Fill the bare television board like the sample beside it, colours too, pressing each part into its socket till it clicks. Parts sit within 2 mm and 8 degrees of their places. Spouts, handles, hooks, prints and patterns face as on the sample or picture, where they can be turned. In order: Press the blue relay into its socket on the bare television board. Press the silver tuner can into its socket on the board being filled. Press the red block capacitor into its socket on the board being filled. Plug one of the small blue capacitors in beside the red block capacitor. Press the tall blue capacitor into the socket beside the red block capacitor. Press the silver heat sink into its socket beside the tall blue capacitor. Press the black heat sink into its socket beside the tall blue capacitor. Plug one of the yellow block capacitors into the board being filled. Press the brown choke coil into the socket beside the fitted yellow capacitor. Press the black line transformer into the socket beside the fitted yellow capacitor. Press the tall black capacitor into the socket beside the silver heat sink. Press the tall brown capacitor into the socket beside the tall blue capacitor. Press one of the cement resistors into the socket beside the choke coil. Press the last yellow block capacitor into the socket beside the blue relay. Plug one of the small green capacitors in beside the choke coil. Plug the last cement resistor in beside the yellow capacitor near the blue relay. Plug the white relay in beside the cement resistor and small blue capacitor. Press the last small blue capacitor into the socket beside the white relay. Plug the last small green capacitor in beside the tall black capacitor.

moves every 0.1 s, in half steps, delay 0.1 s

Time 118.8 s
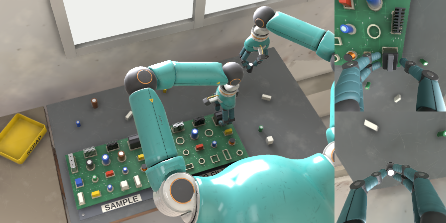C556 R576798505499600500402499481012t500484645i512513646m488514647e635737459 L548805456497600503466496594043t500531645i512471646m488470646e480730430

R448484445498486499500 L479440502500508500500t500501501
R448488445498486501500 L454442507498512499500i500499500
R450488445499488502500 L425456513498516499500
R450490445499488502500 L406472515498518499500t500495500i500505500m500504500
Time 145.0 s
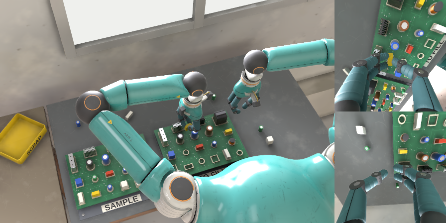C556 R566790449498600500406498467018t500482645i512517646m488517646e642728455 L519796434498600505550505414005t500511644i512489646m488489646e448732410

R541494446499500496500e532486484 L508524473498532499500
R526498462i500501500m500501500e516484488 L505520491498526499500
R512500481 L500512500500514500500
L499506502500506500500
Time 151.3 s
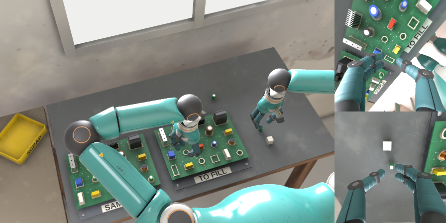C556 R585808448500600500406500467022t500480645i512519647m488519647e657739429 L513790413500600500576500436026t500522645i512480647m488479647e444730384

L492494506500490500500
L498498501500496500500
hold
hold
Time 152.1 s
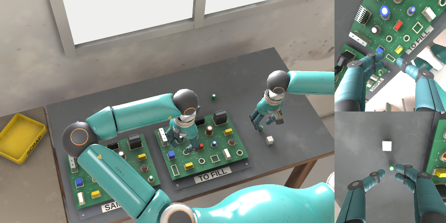C556 R585811448500600500406500467022t500480645i512519647m488519647e656740430 L512789414501600500581499441026t500522645i512480647m488479647e443730383

R500520500i500495500
R500518500t500504500i500495500m500495500
R500514500t500504500i500495500m500495500
R500508500t500500501i500499500m500499500
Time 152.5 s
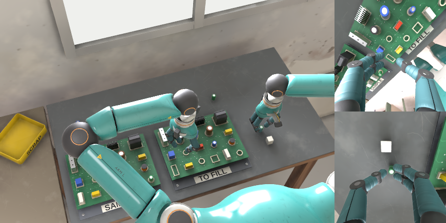C556 R585815448500600500406500467011t500485645i512513647m488513647e656742430 L512789414501600500581499441026t500522645i512480647m488479647e444730383

Rt500507498i500495498m500494498
Rt500503500i500498500m500499500
Rt500506498i500496499m500495499
Rt500509496i500492497m500492497
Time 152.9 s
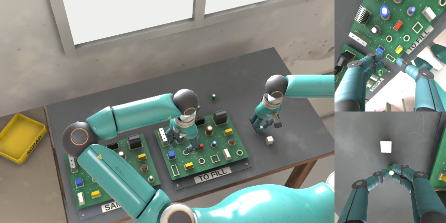C556 R585815448500600500406500467006t500488645i512511646m488511647e656742430 L512789414501600500581499441026t500522645i512480647m488479647e444730383

Rt500510495i500491496m500491496
Rt500508497i500493498m500492497
R500498500t500506498m500494498 L499498502
R500486500i500495498 L491488508
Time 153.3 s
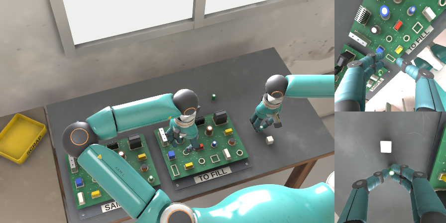C556 R585815448500600500406500467004t500488645i512510646m488509646e656742430 L512789415501600500581499441026t500522645i512480647m488479647e444730383

R497474497t500506498m500495498e497480497 L482480518
R491464489t500505498i500497499m500496499 L464486535500498500500
R484462478t500504498m500497499 L448496553500496500500e488502486
R476466470t500503499i500498499 L437508565
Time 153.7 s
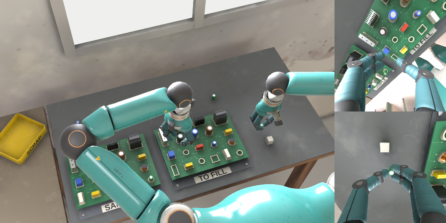C556 R583808446500600500406500467005t500488645i512510646m488510646e655737430 L505786422501600499582499442026t500522645i512480647m488479647e442730381

R471470466499500502500m500497499 L433514570502498501500
R471476464t500502499i500498499 L431522571502496501500
R470480462498500501500m500498499 L431526571
R467484463 L433528570500498500500
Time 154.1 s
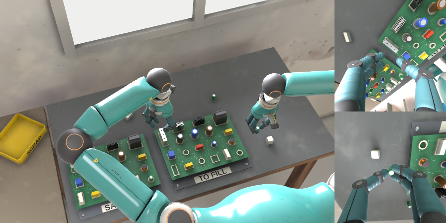C556 R577802438499600500406499467005t500488645i512510646m488510646e651735431 L490791437501600500583499444026t500522645i512480647m488479647e440735381

R468486461499500504500t500503499m500497499 L434530568500498500500
R468490461t500505498i500497499 L434534568502496501500e509518519
R466492459m500496498 L436536568e512518522
R466498461498500501500 L436540566502496501500e515518525
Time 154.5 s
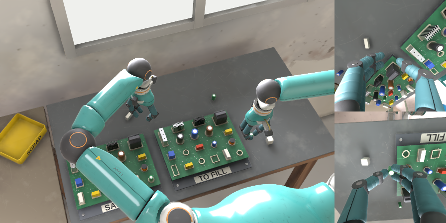C556 R570800429497600499406497467005t500488645i512510646m488510646e646733433 L475798452501600499584499446026t500522645i512480647m488479647e442739385

R468504461i500496499 L440546561e517524528
R472516467499500502500 L455546547501498502500
R478526475t500505498 L470542531501496502500
R489526486499500504500 L485530516
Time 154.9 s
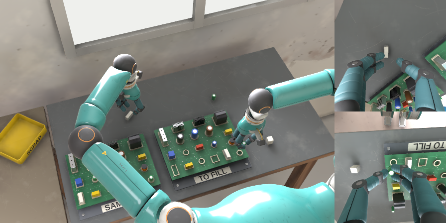C556 R564803422496600499406496467005t500488645i512510646m488509646e639734435 L465807462500600499585500448026t500522645i512480647m488479647e445744390

R497522495 L496522505
R500512500 L502512501
R500506500
hold
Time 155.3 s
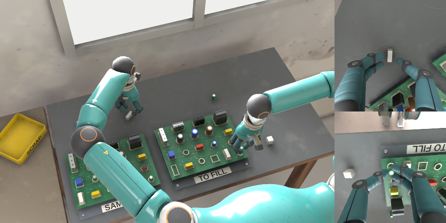C556 R563806421495600498406495467005t500488645i512510646m488509646e639736436 L464811463500600500586500448026t500522645i512480647m488479647e445746390

Rt500504499 L500500500
hold
hold
R500502500m500497499 L498504499500498500500
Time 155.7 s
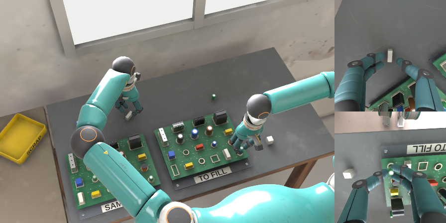C556 R563806422495600498406495467005t500488645i512510646m488509646e639736436 L464811463500600500586500448026t500522645i512480647m488479647e445746390

R498506499t500503499i500498499 L498510499
R498512499499500502500m500498500 L498516499
R498514499 L500518500t500496500i500504500m500505500
R500514500t500502499i500498499 L500518500t500495500i500505500
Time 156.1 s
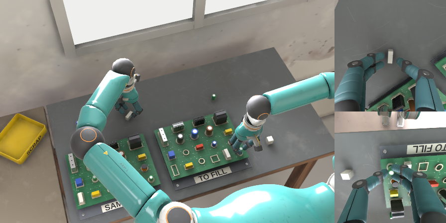C556 R563808421494600498406494467005t500488645i512510646m488510647e639737436 L464813463500600500586500449024t500521645i512480647m488480647e445747390

R500512500i500499499m500498499e496502501 L500516500t500495500i500505500m500505500
R500508500t500501500i500499500m500499500e500498500 L500510500t500495500i500505500m500506500
R500506500t500499500i500501500m500501500e498496499 L500506500t500495500i500505500m500505500
Rt500498500i500502500m500503500e500502500 Lt500495500i500505500m500506500
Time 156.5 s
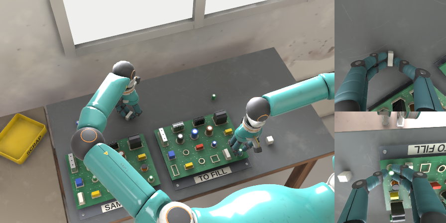C556 R563810421494600498406494467006t500487645i512511646m488510647e639737436 L464816462500600500586500449011t500515645i512486647m488486647e445748391

R498502499t500496500i500504500m500504500 Lt500498500i500505500m500506500
Rt500496500i500505500m500505500 Lt500497499i500503499m500503499
R496496501i500505500m500506500 Lt500491496i500506497m500506497
R498490499t500498500m500504500 Lt500486493i500509495m500509495
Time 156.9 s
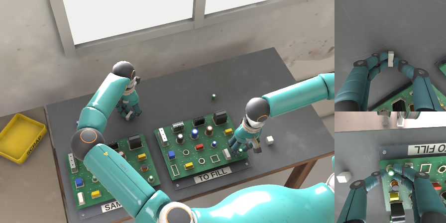C556 R563810421494600498406494467015t500483645i512515646m488515647e638738436 L464816463500600500586500449008t500514646i512488647m488488647e445749391

R500480500t500501500i500500501m500501500 Lt500485493i500510495m500510495
R500476500t500501500m500499500 Li500511496m500511496
R498478499i500499500
R490486497501500496500
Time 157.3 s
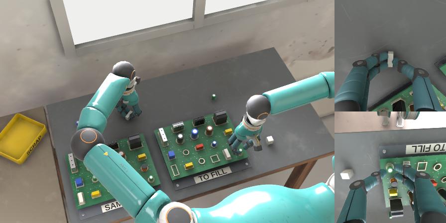C556 R562806421494600498406494467016t500483645i512516647m488516647e638736436 L464816463500600500586500449007t500513645i512488646m488489647e445749391

R485496495502500494500 Lm500511495
R481502494502500492500
R483508495502500492500
R491516495
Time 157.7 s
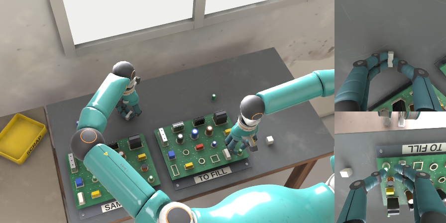C556 R559806420499600500406499467015t500483645i512516646m488516647e631735437 L464816463500600500586500449007t500513645i512488647m488489646e445749391

R499522498501500498500
R500524500
R500530500
R501530498t500498502 L499502502
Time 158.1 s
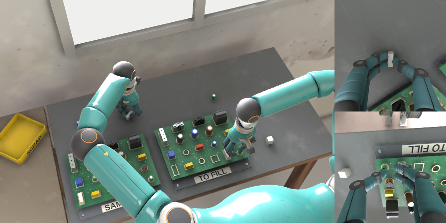C556 R559807420501600501405501467013t500485643i512516646m488516647e630736438 L464816462500600500586500449007t500513645i512488647m488489646e445749391

hold
Rt500497504
Rt500496504
Rt500496505
Rt500495505
Rt500494505 L499500504
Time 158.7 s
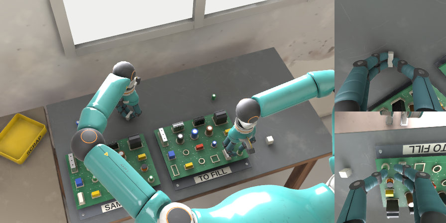C556 R559807420502600501406502467013t500486644i512516646m488516647e629735438 L464816462500600500586500449007t500513645i512488647m488489646e445749391

hold
Rt500494504 L499502504
R498532499t500493504 L499502504
hold
hold
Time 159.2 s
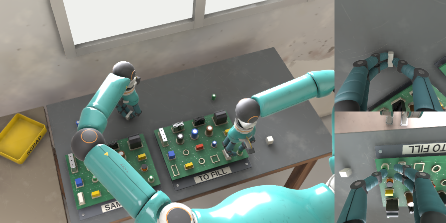C556 R559807420502600501406502467014t500485645i512516646m488516647e629735438 L464816463500600500586500449007t500513645i512488647m488489646e445749391

R500514500t500493504 L499484502t500480490i500517492m500516492
R500498500t500488504i500504500m500504500e511492497 L503464497500498500500t500474486i500521490m500521490
R502486499t500482503i500509500m500509500 L514448481500490500500
R506476500t500482501 L528444462500482500500i500521490m500521490
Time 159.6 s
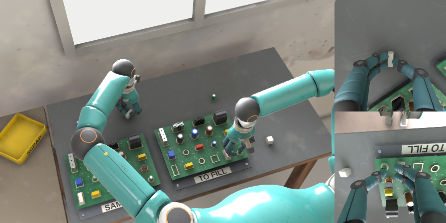C556 R559806420501600500406501467023t500478648i512517646m488518647e630734437 L465811462500600500587500450006t500512645i512489646m488489646e444745389

R519472508t500497498 L542448444500476500500i500521489
R533474516t500505497 L550458431499474502500
R542484521500502500500 L556468425499472502500e480468463
R546492522500504500500t500504499 L557476423499472502500
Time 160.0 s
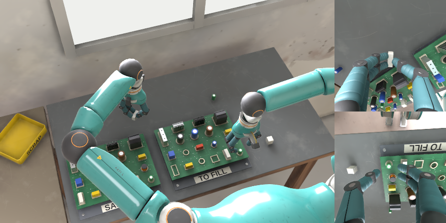C556 R564801422500600500405500467036t500471646i512524646m488525647e638732435 L474801449499600501594501467006t500512645i512489646m488489646e439739382

R546498522 L557482423500474500500
R546500522500502500500 L557486423500474500500
R546502522 L557490423498472501500
R546504522500502500500 L559494422498472501500
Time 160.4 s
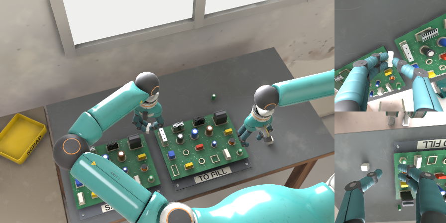C556 R573800427500600500405500469034t500474646i512524646m488525647e649733431 L486796433498600501599502486006t500512645i512489646m488489646e437735376

R546506522500504500500 L560500420499472502500e502482494
R546508522 L557506421500472500500
R546512522501502498500 L557516423498472499500
R542516521501502498500 L553526428498472501500
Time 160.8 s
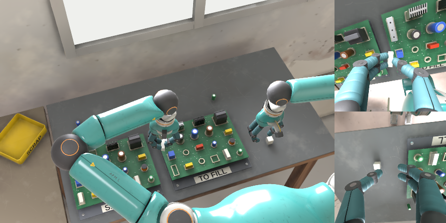C556 R583802432500600500404500471034t500474646i512524646m488525647e659734427 L499797415497600501600503507006t500512645i512489646m488489646e438733376

R536522519 L538536449499474502500
R531526516500502500500 L524540468499474502500
R518524510500502500500e511504493 L511534484498476499500
R507520504500502500500 L503524497498480499500
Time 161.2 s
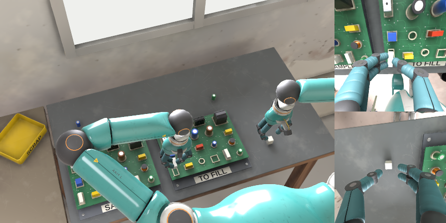C556 R591806436500600500404500473034t500474646i512524646m488525647e664736424 L507804405495600499597505526006t500512645i512489646m488489646e440735381

R500512500 L498512499500488500500
L500506500
hold
hold
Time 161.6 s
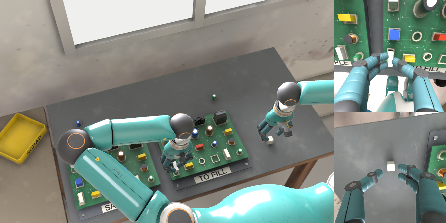C556 R591808436500600500404500473034t500474646i512524646m488525647e664737424 L507807405496600499594505533006t500512645i512489646m488489646e440736381

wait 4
L501500498
hold
hold
hold
R500506500 L498502501498498493500
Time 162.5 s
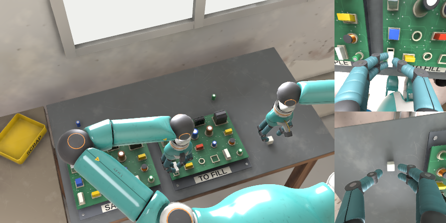C556 R591808436500600500404500473034t500474646i512524646m488525647e664737424 L507807405496600499594505533006t500512645i512489646m488489646e440736381

R498510499500502500500 L496506501497496489500
R498516499 L496512499497494489500e484500478
R498520499t500505500i500496500m500496500 L498514499497496489500e487502481
R500522500t500506500i500495500m500495500 L500514500
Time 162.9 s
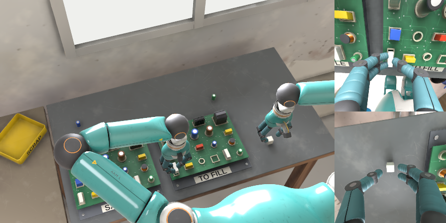C556 R590811436500600500403500474033t500474646i512524646m488525647e663738425 L507809405503600497593498536006t500512645i512489646m488489646e437736377

R500518500t500506500m500495500 L500516500
R499512502t500506500i500495500m500495500 L500518500
R500508500i500495500m500495500 L501522498
Rt500504499i500498500m500498500 L501524498
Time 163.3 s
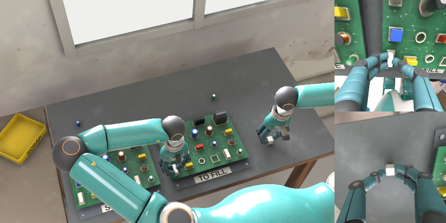C556 R590814436500600500403500474019t500482646i512518646m488519647e663739426 L506811405505600497593497536006t500512645i512489646m488489646e437738377

Rt500509497i500494498m500494498 L501528498
Rt500511495i500493497m500492497 L501530498
Rt500509497m500493498
Rt500508497i500494498
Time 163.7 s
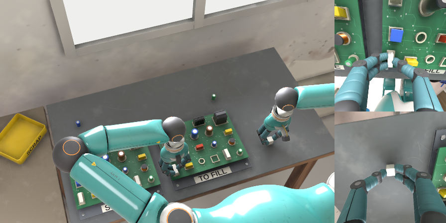C556 R590815435500600500403500474015t500485645i512517646m488517646e663739426 L507812405504600497593497535006t500512645i512489645m488489645e437738377

hold
hold
hold
R498500506
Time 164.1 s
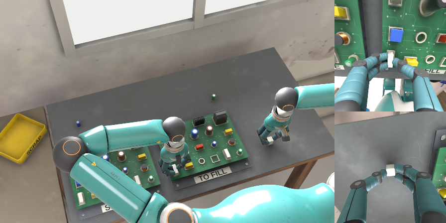C556 R590815435500600500403500474015t500485645i512517646m488517646e663739426 L507812405504600497593497535006t500512645i512489645m488489645e437738377

Rt500507498
hold
Rm500494498
Rt500506498i500495499
